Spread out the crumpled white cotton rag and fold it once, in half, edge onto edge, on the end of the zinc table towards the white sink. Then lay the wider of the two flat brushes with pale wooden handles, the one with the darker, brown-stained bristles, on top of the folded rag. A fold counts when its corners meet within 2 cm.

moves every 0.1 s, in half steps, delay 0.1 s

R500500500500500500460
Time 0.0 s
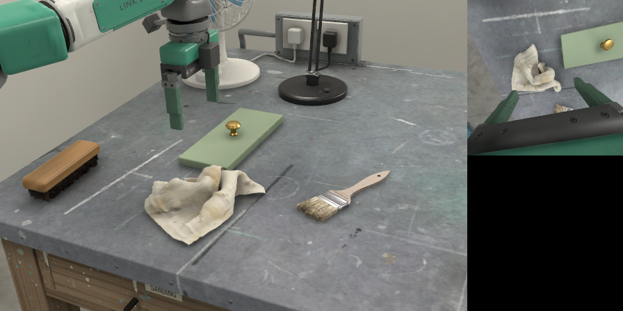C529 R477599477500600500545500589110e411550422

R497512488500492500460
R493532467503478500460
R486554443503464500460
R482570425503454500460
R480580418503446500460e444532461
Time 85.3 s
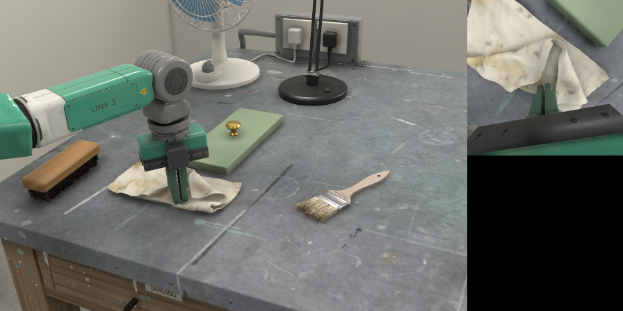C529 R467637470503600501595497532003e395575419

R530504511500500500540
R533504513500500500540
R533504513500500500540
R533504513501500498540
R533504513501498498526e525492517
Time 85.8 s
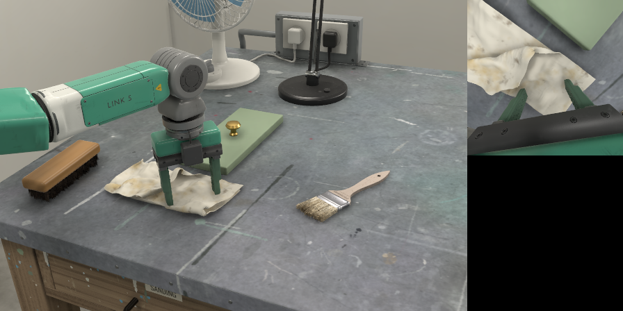C529 R473637472502600500595498532084e401574423

R529504512e523490516
R525494510
R515476507
R506454502
R502436501
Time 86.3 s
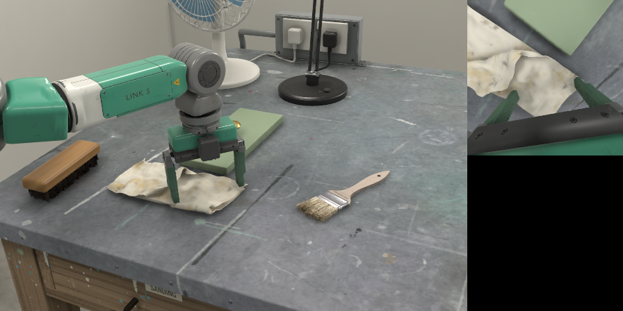C529 R480635475502600501595498532110e406571427

R500438500
R500460500
hold
hold
hold
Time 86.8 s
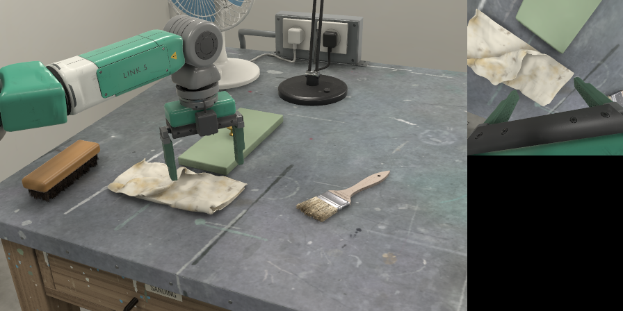C529 R480625475503600501595497532110e407568425

R497496498500482500460e501486493
R491492498499462502460
R486488495499442502460
R481488495499432502460
R479488494499428502460
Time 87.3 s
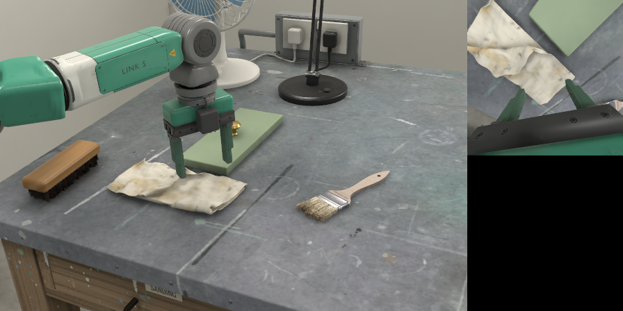C529 R478623474502600501586498551070e407565423

R479488494498426503460e494478485
R481492495498426503466e495476486
R481494492499424502500e494476485
R479496494502426501500e489484484
R479498494502426501500e489484484
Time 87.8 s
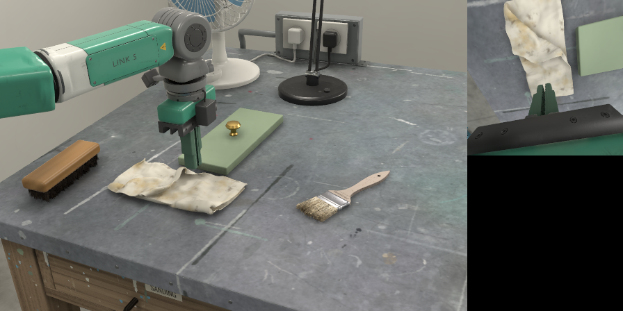C529 R474621473500600500541500591004e405561420

R479502494502426501500
R479506494503424500500
R481510495504424501500
R481516495503428500500e489492489
R482534497502440501500e491500493
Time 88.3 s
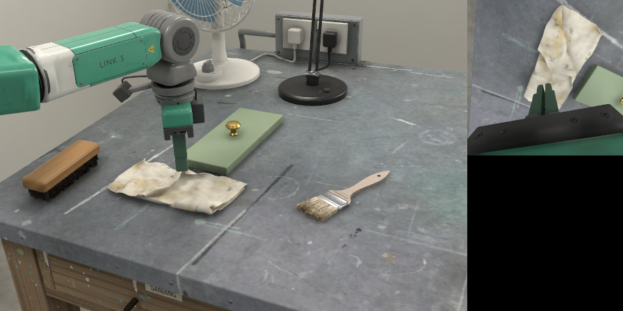C529 R469622472500600502481498598004e402559416

R483550499502458501500
R488562503502476501500
R494558505
R496546505
R498534503
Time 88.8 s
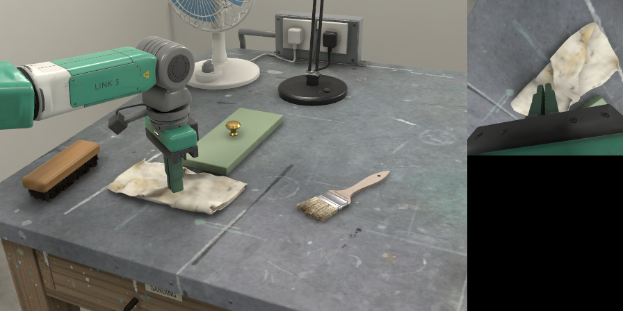C529 R465633472498600503450497587004e400562416

R499520502
R502508501500500500497
hold
hold
R497504500500500500506
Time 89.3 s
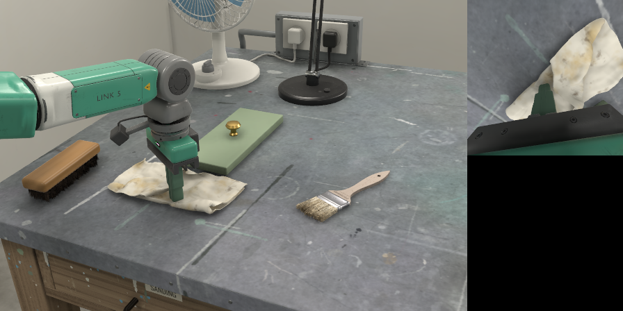C529 R465637472498600503450497587000e400564417

hold
hold
hold
R493504512500502500540
R486504525500502500540
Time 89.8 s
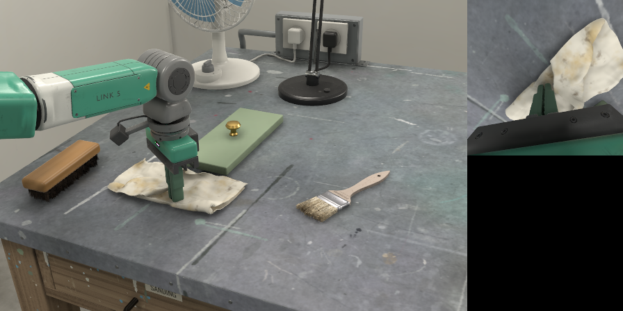C529 R465637472498600503450497587002e399565417

R480504532500500500540
R480504532500500500540
R480504532500500500540
R480504532502500501529e507504508
R479504530e508500506
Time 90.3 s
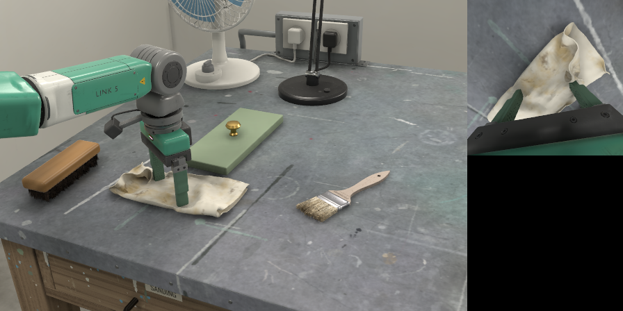C529 R462637479499600502451498587101e400566418

R482500526e506500505
R488480519500502500500
R492454507497504500500
R492420494497506500500
R487400487498508499500
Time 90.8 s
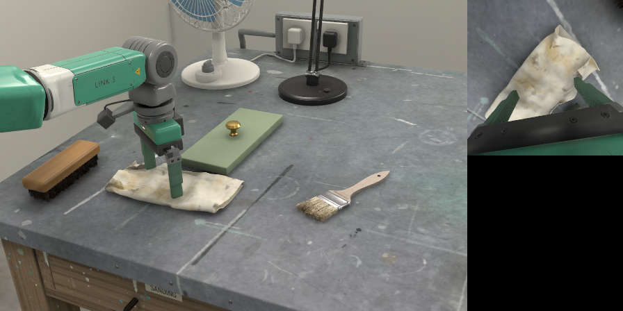C529 R458633484500600501451499587110e402564418

R479394484498510499500e488448473
R479402481500510500500e487448475
R482424484
R487450487500504503500
R494474495499502502500
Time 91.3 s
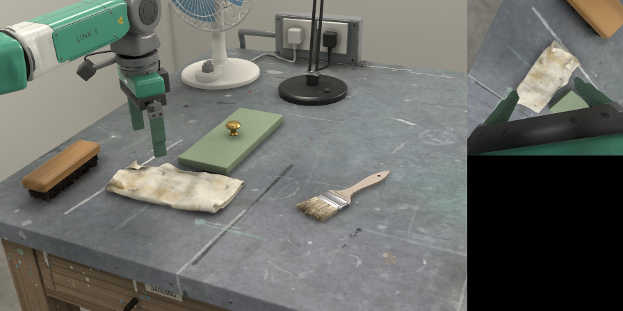C529 R455611480501600500457500590110e399553413

R498490499
hold
hold
R493524509500506500460
R484550521502514501460
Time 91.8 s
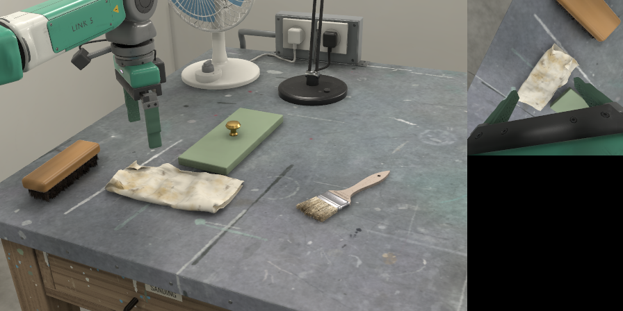C529 R454607479500600500458500591110e399552412

R475576532502520501460
R475588536503524500460
R479594534501520498460e496556518
R482590529500514500471e498546516
R491572518500506500500e500530513
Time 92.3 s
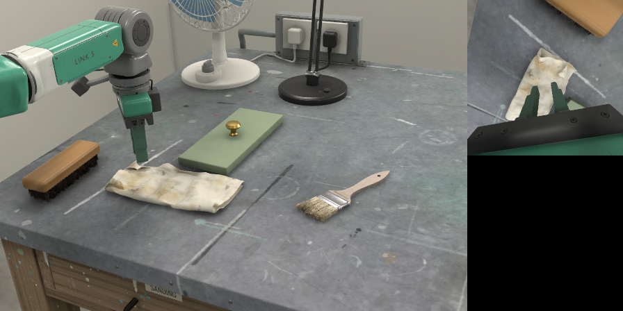C529 R449624486500600501472499596016e398563415

R494552511e497526510
R496536505e495520506
R499528504e496516505
R500518503e500508503
hold
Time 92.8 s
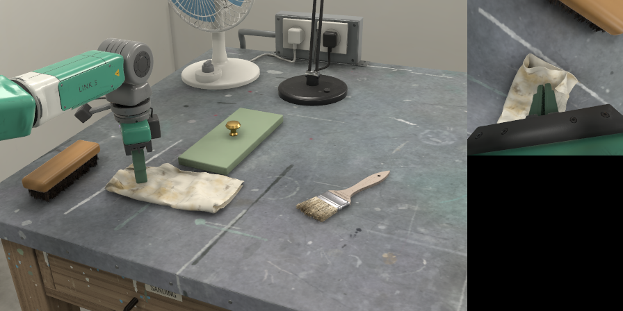C529 R447637489500600501475499597003e398569418

hold
hold
R496508512500500500540
R494506521500500500540
R492506527500500500540
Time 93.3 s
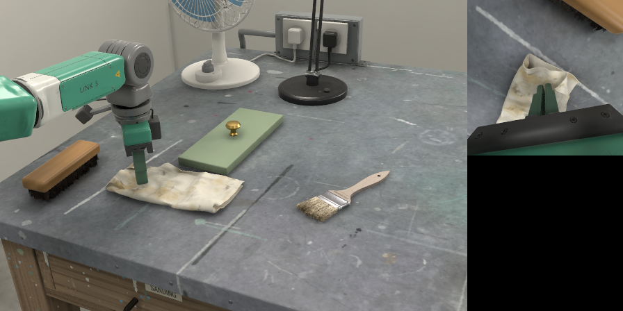C529 R448637489500600501475499597013e399569418

R492508524500500500540
R489506527502500501540
R489506530
R489506527
R493504522
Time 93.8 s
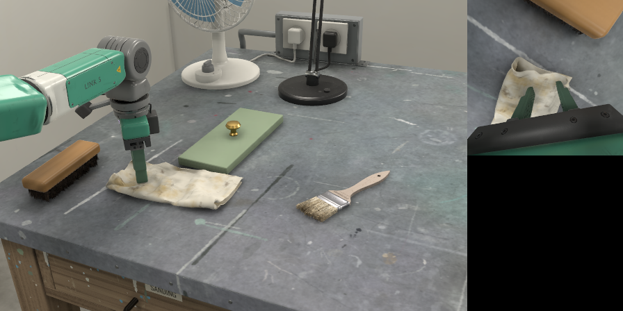C529 R446637496500600501475499597053e401571421

R495484509500496500500
R498458499500490500500
R503426477500482500500e502452478
R510410455500476500500e493434464
R512410439500476500500e480434457
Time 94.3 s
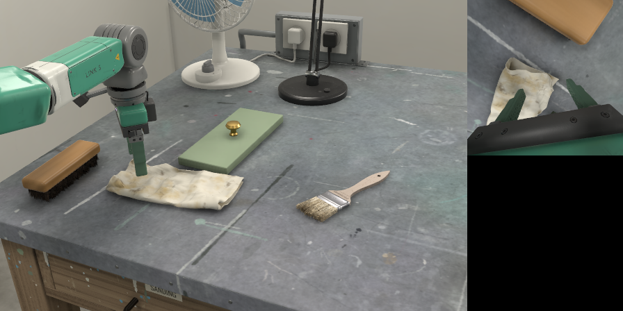C529 R445630497500600500470500595082e403567421

R512422436499478502500
R508442448499484502500
R505462464500488500500
R503482482500494500500
hold
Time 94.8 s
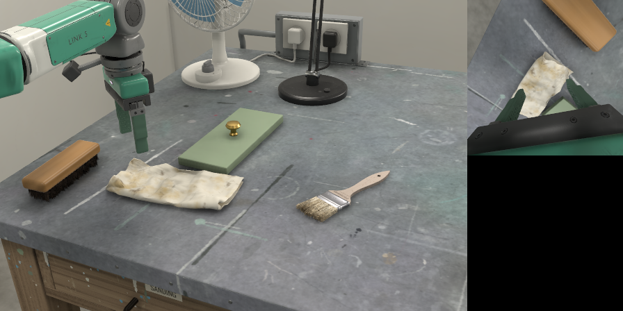C529 R448613484500600500455500589082e398556413

hold
hold
hold
R499506504500484500460
R498512509500466500460
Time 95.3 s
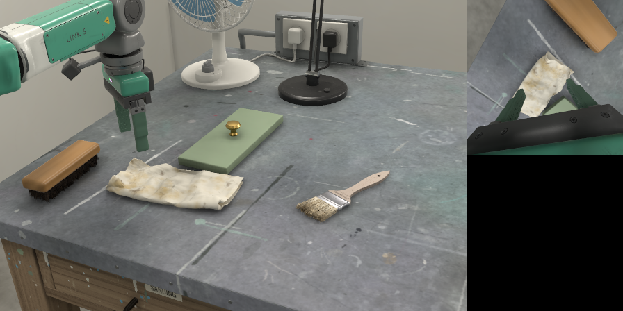C529 R448613484500600500453500588082e398555413

R498520516500446500460
R497522518500434500500
R497526520500428500500e515492509
R497524520500426500460
R497526520500426500480
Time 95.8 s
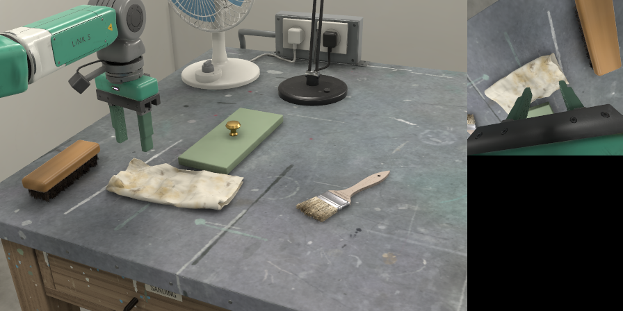C529 R447618487500600500418500557044e400555414

R497526520500426500500
R495526519500426500500
R498524519500426500500e515490509
R497524518502426501500
R498526516500430500500
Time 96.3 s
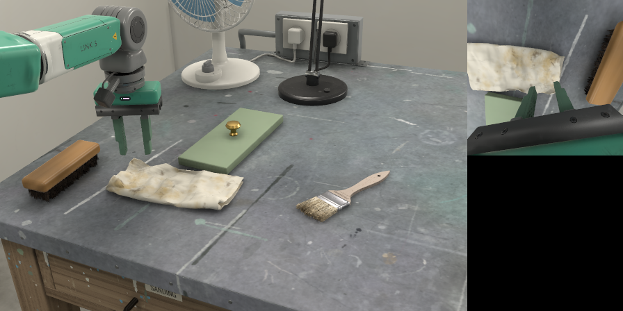C529 R446624492500600500400500498035e404554417

R496538515500440500500
R498548516501454498500
R497552513500474500500
R496546512500490500500
R493534515
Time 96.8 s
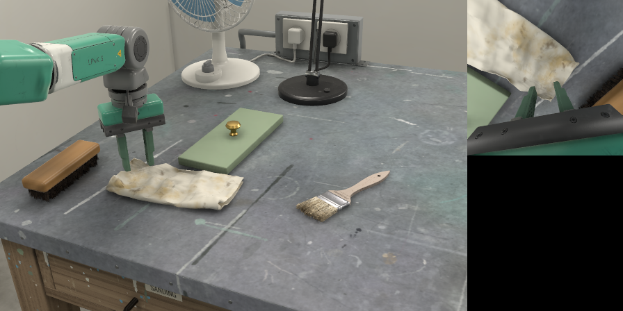C529 R446634495500600500408500460035e407556420

R492522517
hold
R496504505
hold
hold
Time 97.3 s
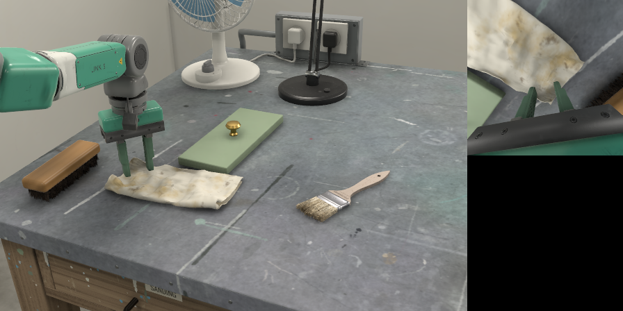C529 R445637498500600500408500460035e408559422

hold
R499506502500500500490
R499506502500500500490
R499506502500500500490
R498506499502500501490
R498506499502500501491
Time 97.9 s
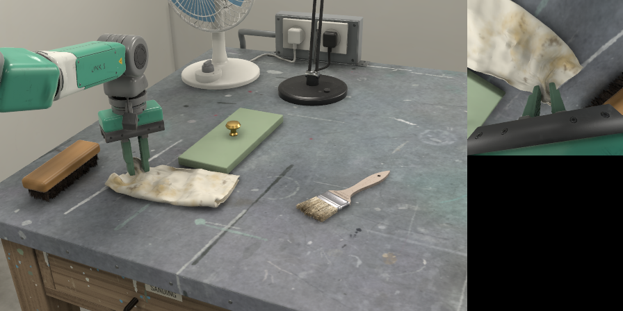C529 R445637498500600500408500460015e408559422

hold
R498504499500502500497
hold
R498506499500500500504
hold
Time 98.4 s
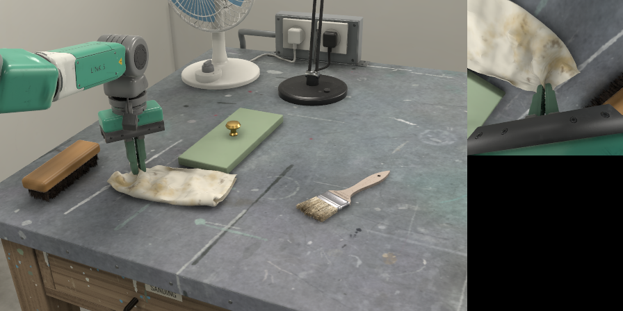C529 R445637498500600500408500460004e408559422

hold
R498504499500502500497
hold
R498506499500502500505
R498506499499500502504
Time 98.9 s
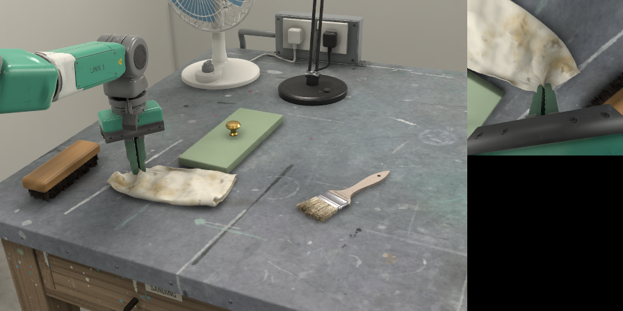C529 R445637498500600501408500460003e408559422

hold
hold
R498506499500500500520
hold
hold
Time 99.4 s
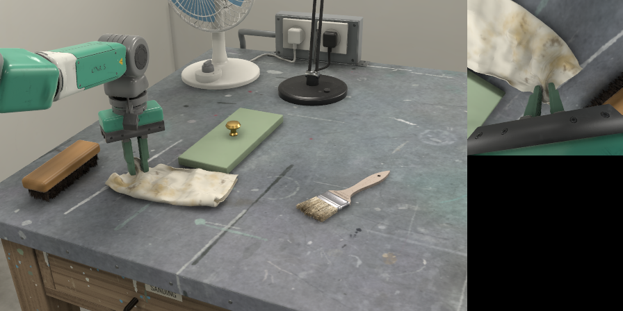C529 R445637498500600500408500460024e408559422

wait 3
R498502499e503492500
R498488499
R498470499
R500448500
R500440500
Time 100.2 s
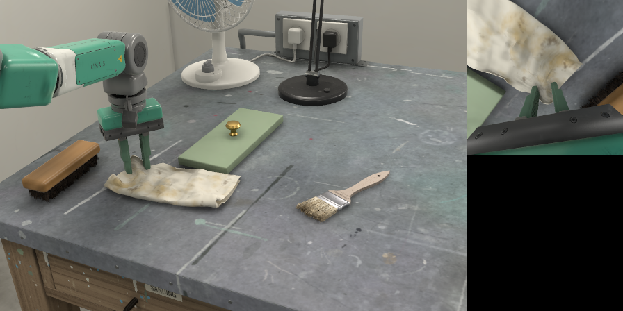C529 R444635498500600500408500460025e408557422

R500456500
R500480500
hold
hold
hold
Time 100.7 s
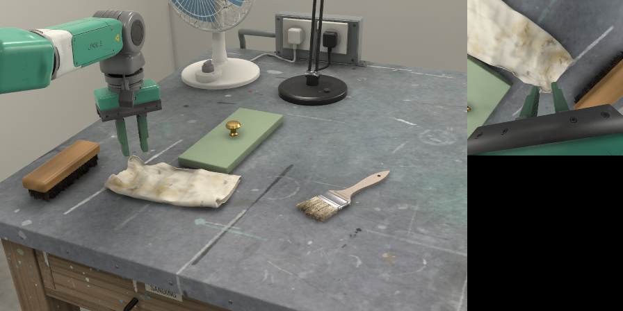C529 R445626498500600500408500460025e408553421

R513484483500520500540
R527468465500540500540
R543450445498558499540
R551442438500568500540e482472478
R556434432500574500540e482468478
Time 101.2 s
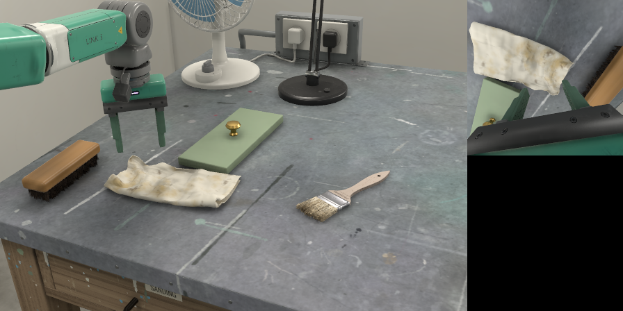C529 R450620491500600500401500486077e406551418

R556434432500574500522e482466478
R549438437500570500500
R546446444498562499500
R535460459500548500500
R525472471500532500500
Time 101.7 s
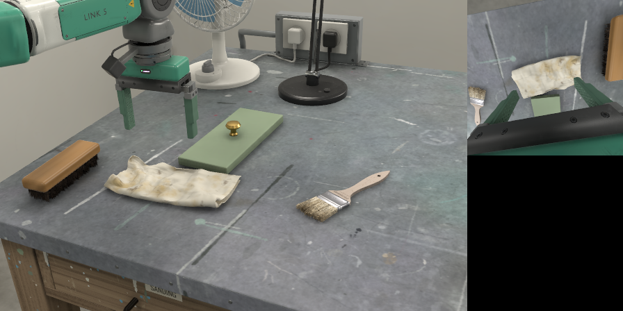C529 R462605476500600500409500542110e402544414

R512486484500516500500
hold
hold
hold
B504500500
B514500500
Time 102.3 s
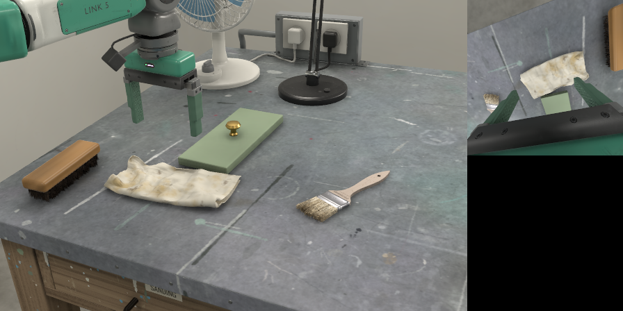C529 R464603473500600500414500551110e402543413

B529500500
B543500500
B554500500
B561500500
B564500500
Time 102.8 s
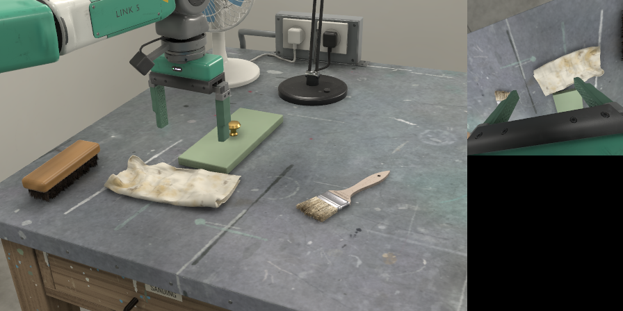C529 R478603466500600500414500551110e416543406

B561500500
B553500500
B541500500
B527500500
hold
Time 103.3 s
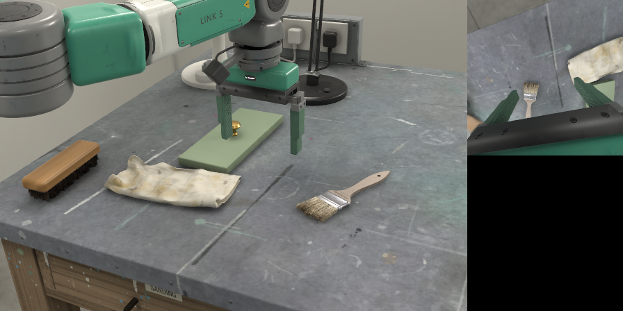C529 R505602453500600500414500551110e442543393

hold
hold
hold
hold
hold
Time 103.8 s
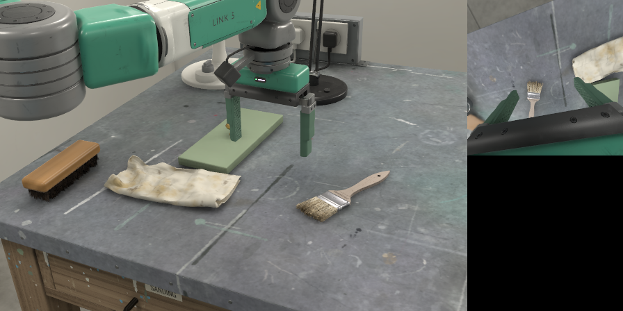C529 R507603452500600500414500551110e444543392

R523512513500508500460
R550524526500516500460
R578538543500522500460
R590544547500526500461
R595548551500528500500e568518578
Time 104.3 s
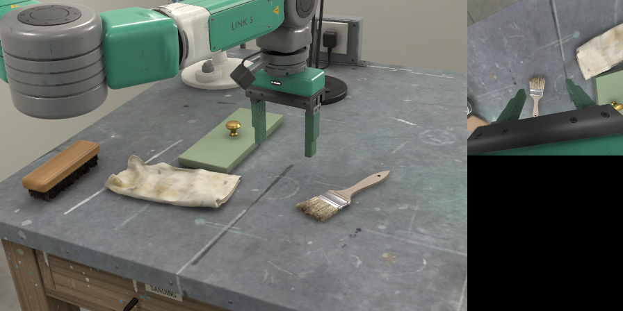C529 R515606456500600500419500558070e450546398

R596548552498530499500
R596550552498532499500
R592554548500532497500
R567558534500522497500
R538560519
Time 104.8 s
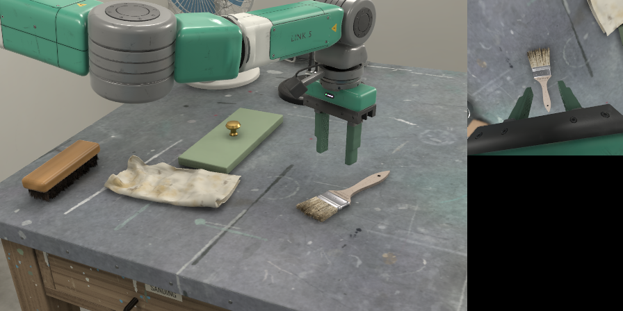C529 R537618468499600500435499576050e466551419

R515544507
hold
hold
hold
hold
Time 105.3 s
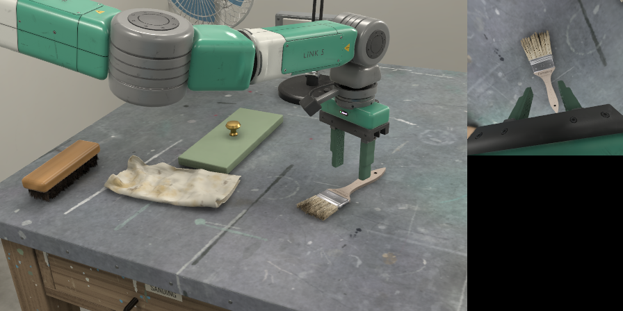C529 R542626470500600500438500579050e469555426

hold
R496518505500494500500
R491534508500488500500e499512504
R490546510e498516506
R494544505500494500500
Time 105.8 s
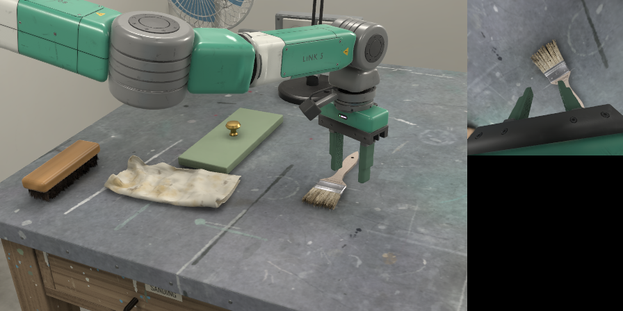C529 R541629471500600500436500577050e469557426

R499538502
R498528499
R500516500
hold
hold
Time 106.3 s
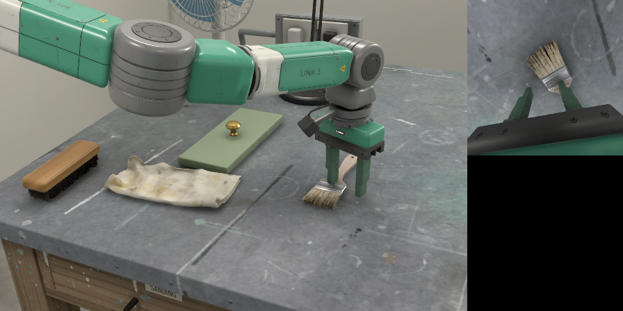C529 R540635472500600500434499575051e468559427

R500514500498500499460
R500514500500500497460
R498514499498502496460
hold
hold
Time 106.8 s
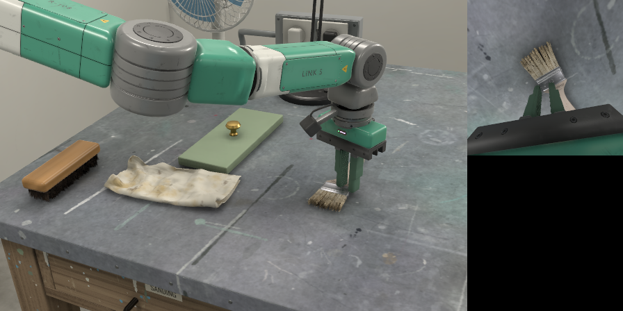C529 R541635472500600501434499575008e468560427

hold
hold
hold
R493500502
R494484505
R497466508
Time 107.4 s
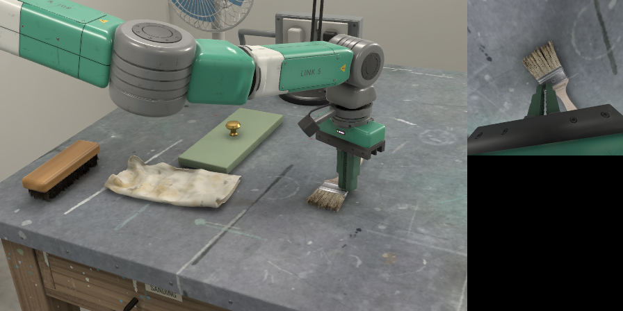C529 R540635472500600500434500575006e468559427

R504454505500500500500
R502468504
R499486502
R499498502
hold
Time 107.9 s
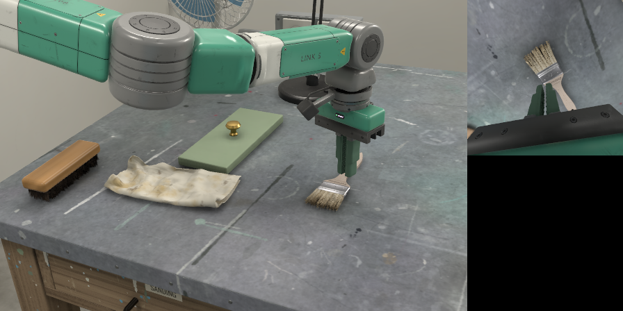C529 R540629473500600500434500575006e469557426

hold
R499500514500484500540e507492508
R499498527500468500540
R501500538500458500540
R500504536500458500529
R499522530500466500500
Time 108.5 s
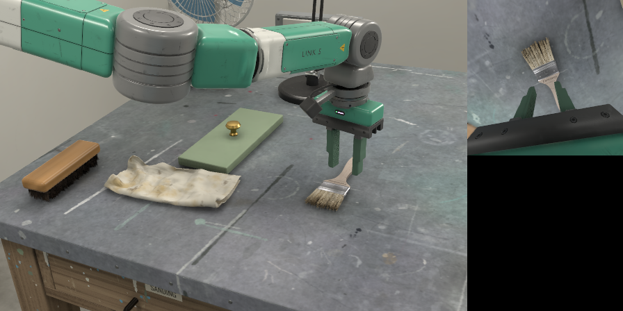C529 R540628477500600500423500563046e470555428

R498540522500478500500
R500546510
R499538504
R501522498
hold
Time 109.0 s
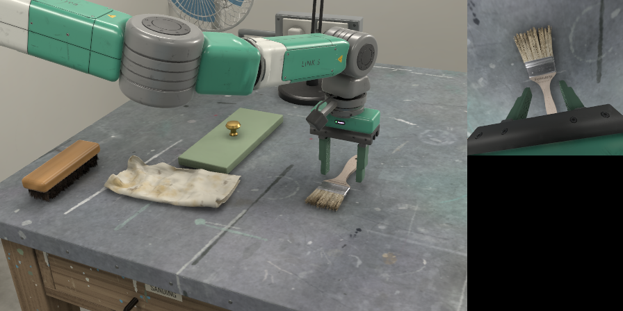C529 R540636481500600500413500550056e471560433

R500502500
hold
hold
R500500500500500500460
R500500500500500500460
R500500500500500500460
